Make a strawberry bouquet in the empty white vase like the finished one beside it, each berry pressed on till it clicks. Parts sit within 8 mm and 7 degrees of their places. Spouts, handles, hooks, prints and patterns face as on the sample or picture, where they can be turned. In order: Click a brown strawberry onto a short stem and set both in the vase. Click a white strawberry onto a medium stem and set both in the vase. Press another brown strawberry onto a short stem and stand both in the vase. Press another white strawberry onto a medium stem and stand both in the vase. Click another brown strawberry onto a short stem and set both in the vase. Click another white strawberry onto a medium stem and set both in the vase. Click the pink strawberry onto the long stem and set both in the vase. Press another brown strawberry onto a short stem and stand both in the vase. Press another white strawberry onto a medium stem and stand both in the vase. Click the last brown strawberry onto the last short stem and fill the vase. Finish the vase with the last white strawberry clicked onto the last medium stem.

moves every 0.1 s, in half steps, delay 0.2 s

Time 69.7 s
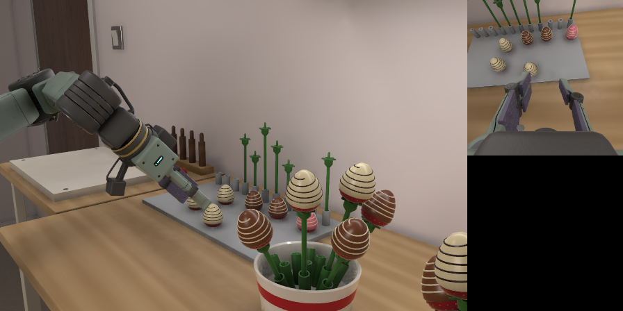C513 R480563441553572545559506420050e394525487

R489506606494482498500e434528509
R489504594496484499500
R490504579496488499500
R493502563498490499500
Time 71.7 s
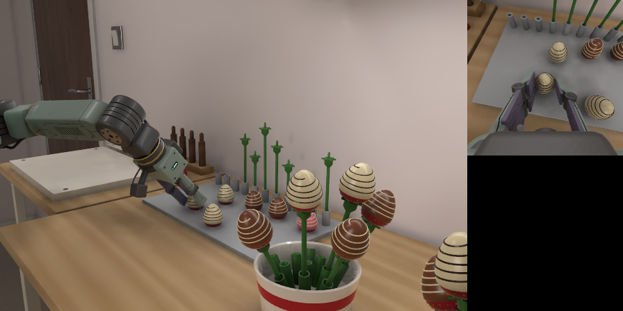C513 R476577479544574551575500434035e370539492

hold
hold
R504480501500500500495
R509456505
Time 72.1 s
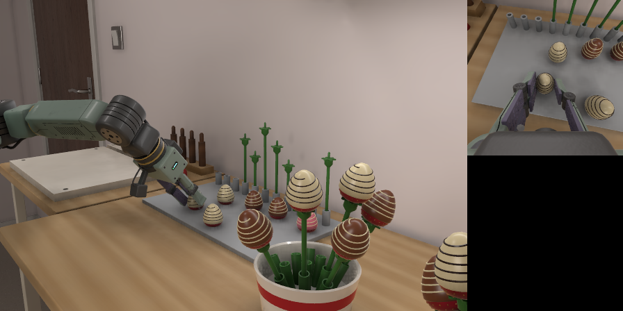C513 R476577479544574551575500434032e370539492

R516438514
R525428521
R533418528e525466496
R538414532e529468495
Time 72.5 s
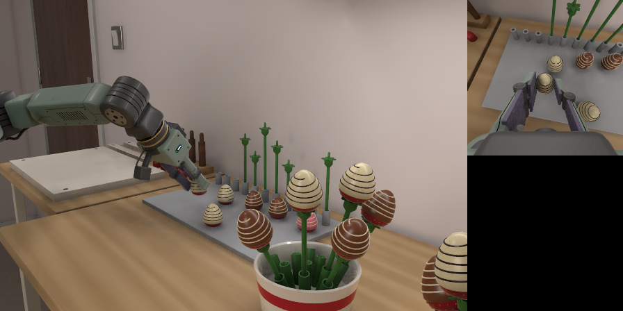C513 R478567481544575550575500434031e372535491

R542414538
R544420538
R547428541
R548438544
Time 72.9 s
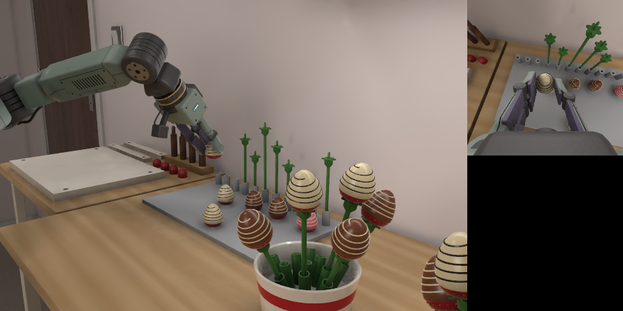C513 R487548488543575550575500434031e378527490

R547454543
R547466543
R540484539
R531498532e526508498
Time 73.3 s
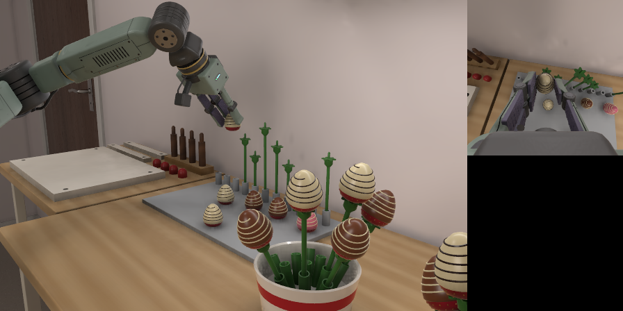C513 R497536497543575550575500434031e386520487

R519502519
R506502506
hold
hold
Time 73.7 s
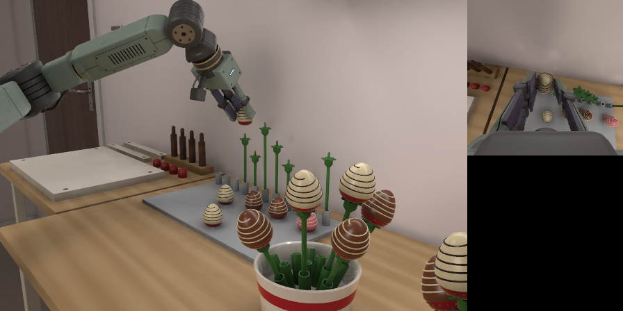C513 R503535503544575550575500434031e392520487

R498512499
R499524497498500499500
R499528497
R500526500
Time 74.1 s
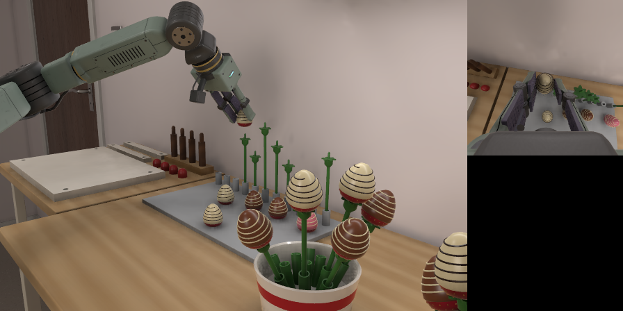C513 R503537503544574550575500434031e392520487

R500524500
R500524500
R499522502
R500522500
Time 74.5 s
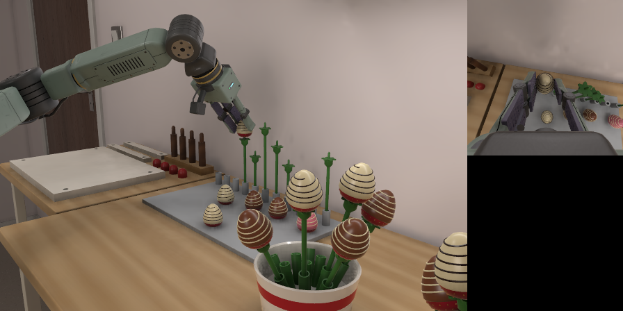C513 R503542503544575550575500434031e391523488

R500528500
R501532503
hold
R503532503
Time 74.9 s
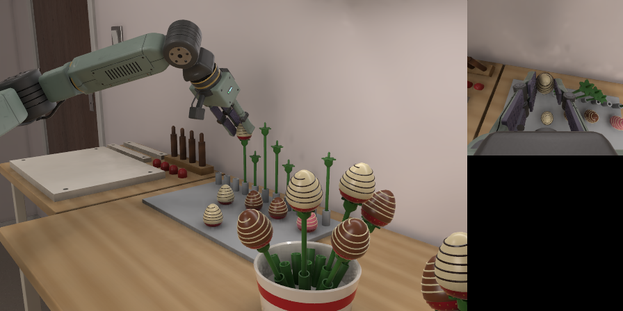C513 R502543502545573551575500434031e390525488

hold
hold
R503506503
R503480503494498504500
R505450504
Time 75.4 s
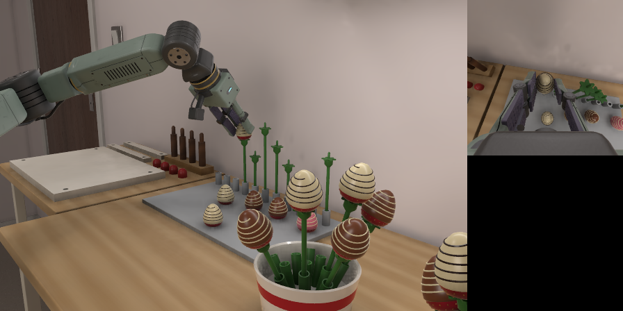C513 R502543502545573552575500434031e390525488

R500426500e512470489
R496428488501504498500
R490444473503506499500
R481452451503506499500
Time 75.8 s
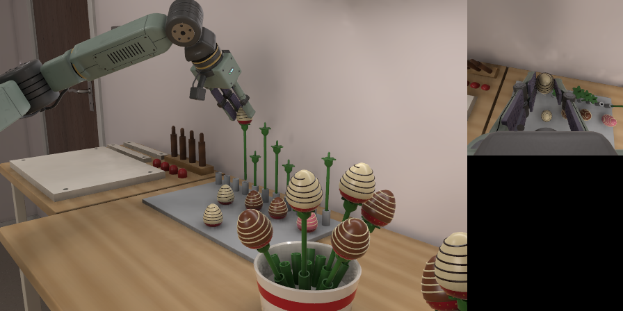C513 R502532502544575550576499435031e392520487

R476454427500506500500
R480460411497508503500
R483464401496510505500
R488468397494510504500e522474484
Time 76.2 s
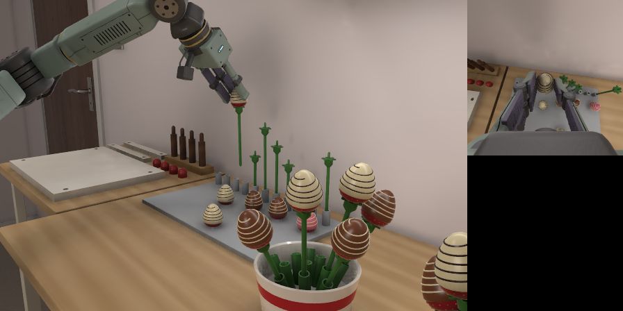C513 R498522490547574548572499431031e390514485

R494472394494510506500e532476481
R500476394494510506500e539474477
R506480390492510506500
R513484393492510506500
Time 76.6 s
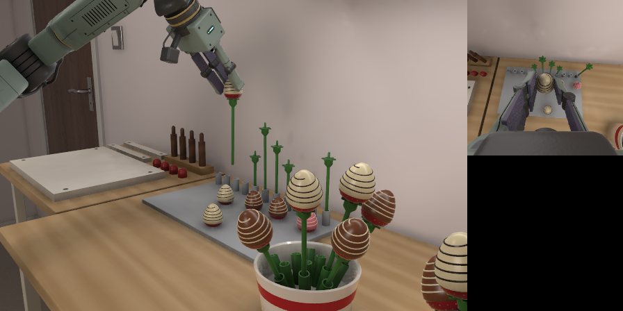C513 R496515468547577542567499426031e394508481

R518490398494510506500
R523494400494508504500
R530496400494508504500
R536502407494508504500
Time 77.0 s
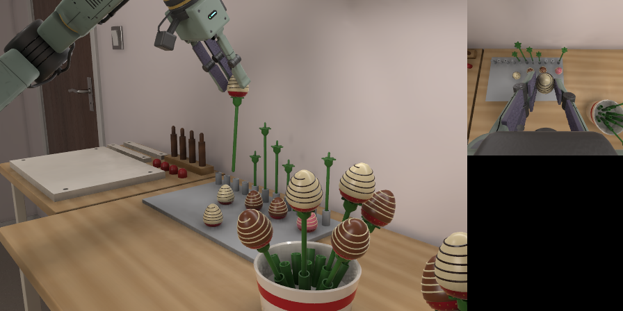C513 R499512445547581535561498421031e404501475

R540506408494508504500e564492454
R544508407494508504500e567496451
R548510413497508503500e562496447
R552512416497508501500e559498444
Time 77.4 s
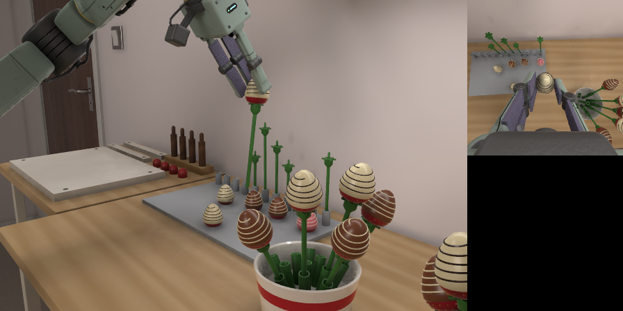C513 R507513424545585529557497418031e418497465

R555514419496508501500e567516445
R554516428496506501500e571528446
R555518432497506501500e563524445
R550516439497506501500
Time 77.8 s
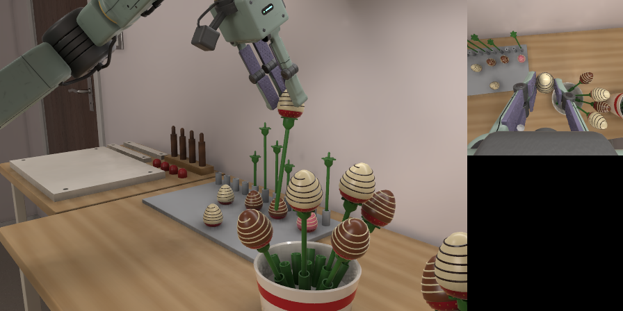C513 R518515406544586524553497415031e432498453

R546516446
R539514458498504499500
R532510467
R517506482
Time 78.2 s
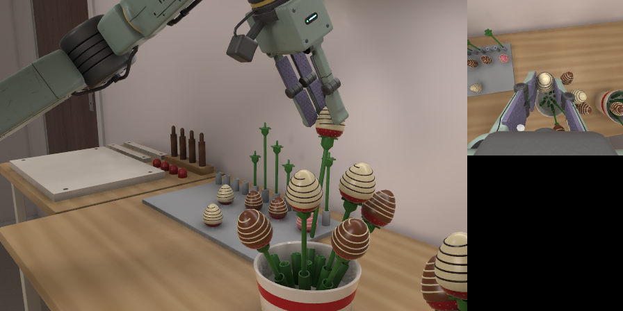C513 R529519393544587521550496414030e443501440

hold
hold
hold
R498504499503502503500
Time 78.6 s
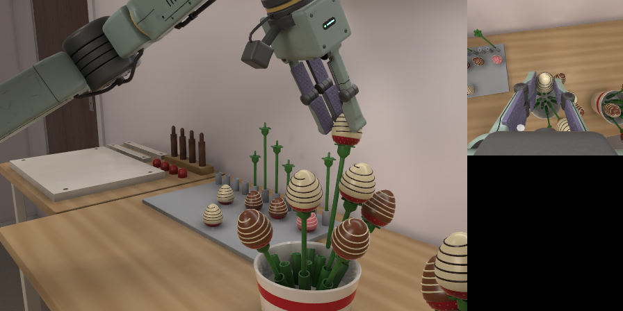C513 R532520390544587521549496413030e446502436

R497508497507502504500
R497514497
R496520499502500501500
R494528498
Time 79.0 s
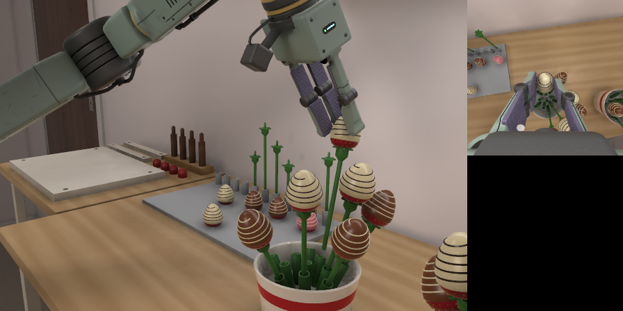C513 R532522389543588523548499412030e446502435

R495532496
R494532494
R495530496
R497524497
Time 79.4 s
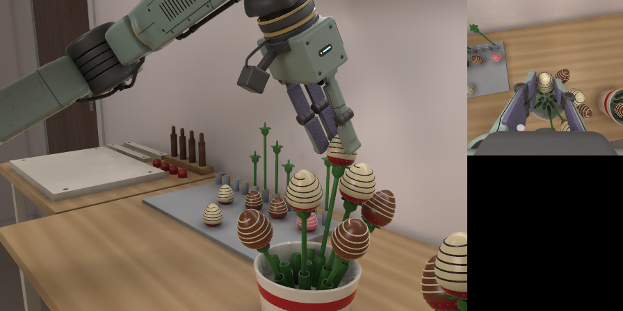C513 R531528389543587523548499412030e447504437

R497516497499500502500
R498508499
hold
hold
